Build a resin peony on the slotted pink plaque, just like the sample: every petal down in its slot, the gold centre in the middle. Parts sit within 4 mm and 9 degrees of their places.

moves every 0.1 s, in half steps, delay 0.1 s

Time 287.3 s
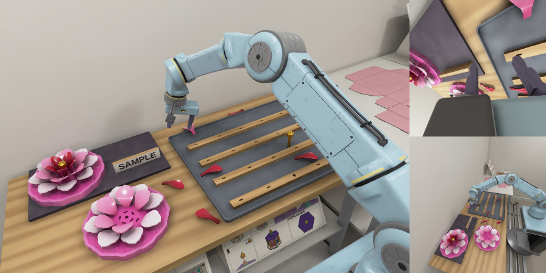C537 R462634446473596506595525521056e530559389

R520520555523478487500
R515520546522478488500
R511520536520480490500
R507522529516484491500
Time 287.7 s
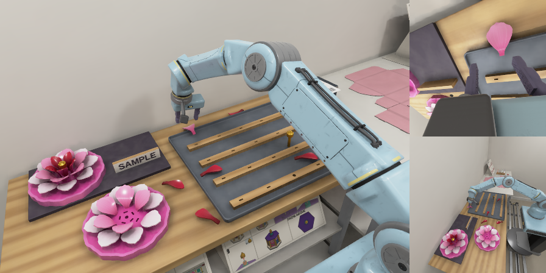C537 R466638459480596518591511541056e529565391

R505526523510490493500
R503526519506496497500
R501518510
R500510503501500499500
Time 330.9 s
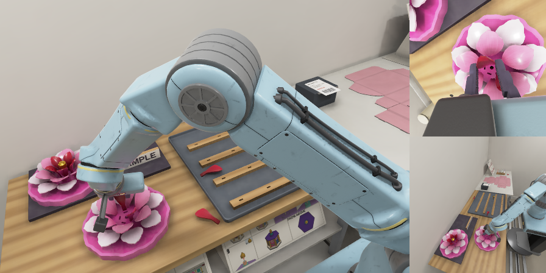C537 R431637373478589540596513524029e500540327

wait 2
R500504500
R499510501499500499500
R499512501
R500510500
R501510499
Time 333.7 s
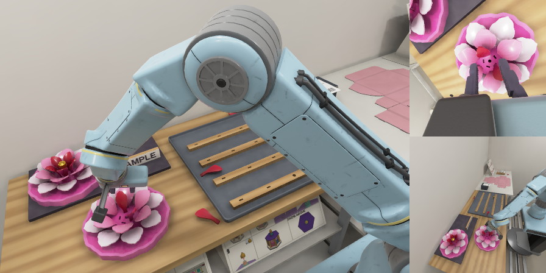C537 R436630372474591534597523513035e508532330

R539494524479524516500
R547496528478524517497
R552500531477524516500
R558504537475524514500
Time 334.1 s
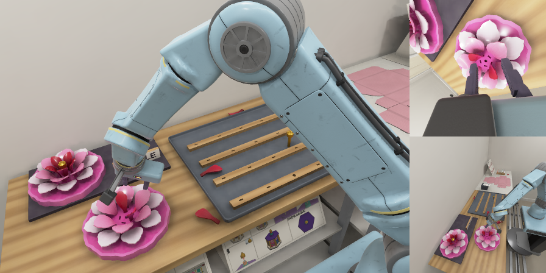C537 R443629377469592525594534494038e514529337

R560506540477524513500
R564506544477524513500
R569508546475524512500
R571512549475524512500
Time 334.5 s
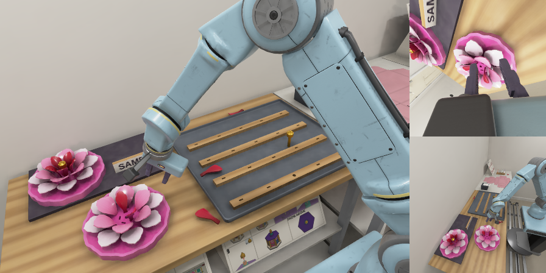C537 R456630385463591516587540470036e527526351

R570512547475524512500
R570512547474522510500
R571514549474522510500e590520581
R571516549473524509500
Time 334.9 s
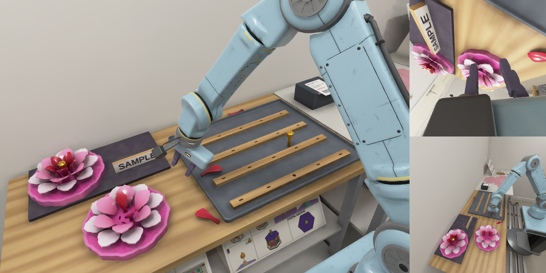C537 R472632395457590506576539448036e543527367

R570516547473524509500
R564516544473522509500
R560516542471522507500
R555516539473522506500
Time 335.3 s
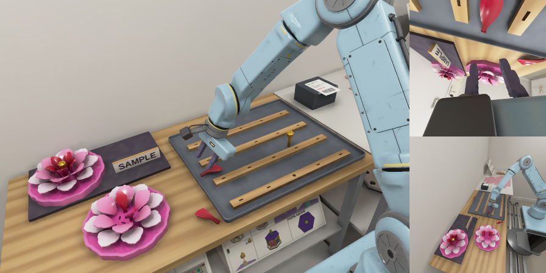C537 R487635405451587496562531428036e561532381

R548516535473522506500
R541516530471522504500
R534516526471520504500
R526516520476518503500
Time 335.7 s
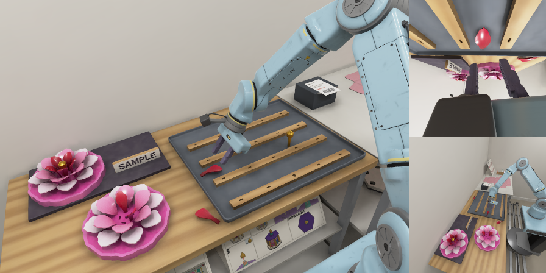C537 R498639413446583486547516413036e573539389

R522516515477516502500
R514520512483512502500
R505524509489508502500
R498520504494504500500
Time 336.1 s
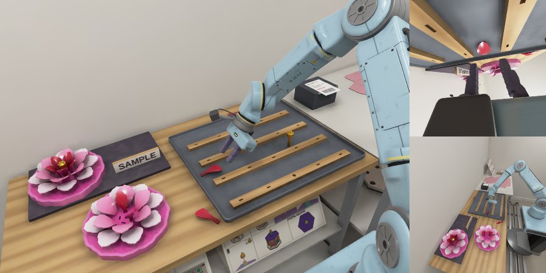C537 R502643417442579479536502407036e578546394

R494512500
R496506498500500500500
hold
hold
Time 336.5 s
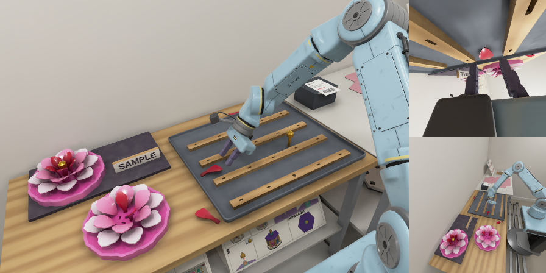C537 R502646417442578478535500406036e578548395

hold
hold
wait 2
R490512495
R482524492501500499500
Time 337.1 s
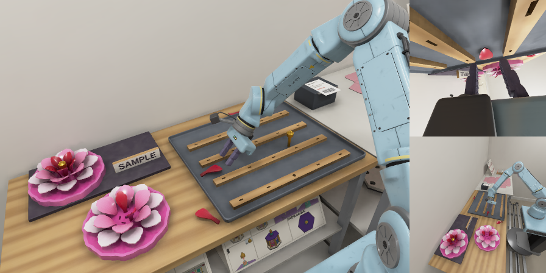C537 R502646417442578479535500406036e578548395

R479528492
R483524494
R487520495
R490516495
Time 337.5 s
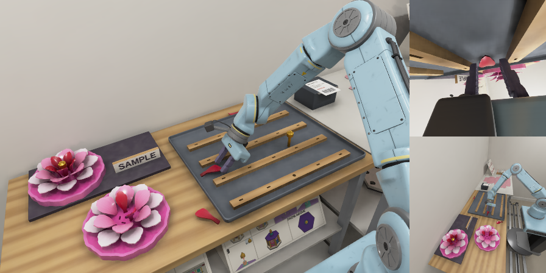C537 R497652415442579479535500406036e574551397

R494508497
hold
hold
R499500499500500500485
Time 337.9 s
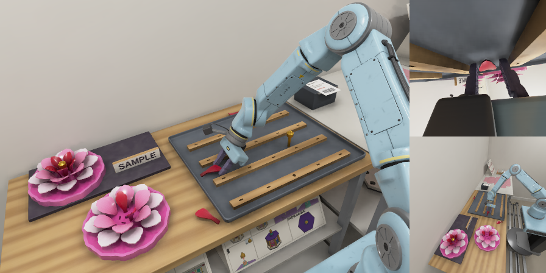C537 R496653415442579479535500406036e573553398

hold
hold
hold
R500498500
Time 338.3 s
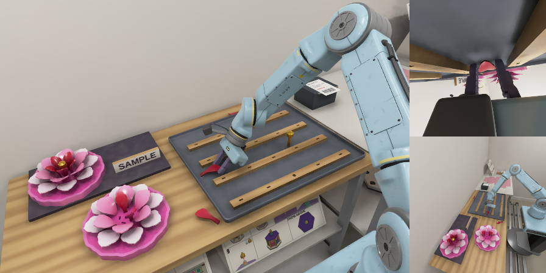C537 R496653415442579479535500406029e573553398

R500488500
R500474500500500500490e506482489
R501454501e507470480
R501446501e504462475
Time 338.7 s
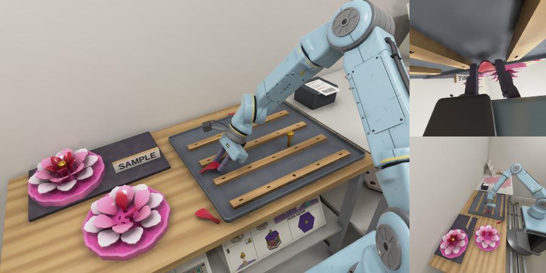C537 R496648415442579479535500406029e574549396

R500462500e502474482
R499488499e500492494
hold
R500500500
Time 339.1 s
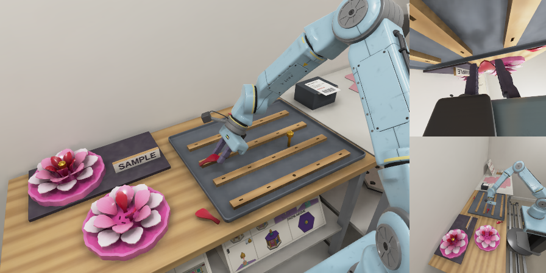C537 R496643415442579479535500406029e574545393

R500498500
R499486499502500496500
R493472495505500493500
R486466491509498486500
R484470488514496479500
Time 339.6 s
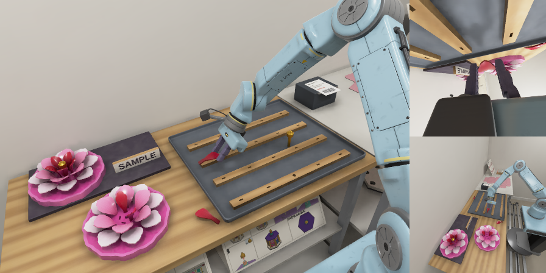C537 R496639414444581480535501406029e572542391

R471470480517494474500
R462468473518494473500
R452468465518494470500e414462429
R445472461518494470500e417472432
